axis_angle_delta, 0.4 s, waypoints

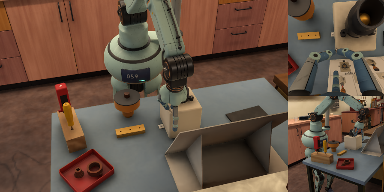R 471 124 165, -36 -4 -93, 36 92 -18, 54, tips 0 -10 146, 11 6 146, -72 41 147. Base. Camera 1325 11 886, -79 2 -61, 4 100 -3

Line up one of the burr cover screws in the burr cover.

position: -0.6 -0.3 0.6; rotation: 0.53 -0.75 0.39 27.3; gripper: 5.4; index: 0.2 0.1 0.0; middle: -0.2 0.1 0.0
base: 0.0 0.0 0.0
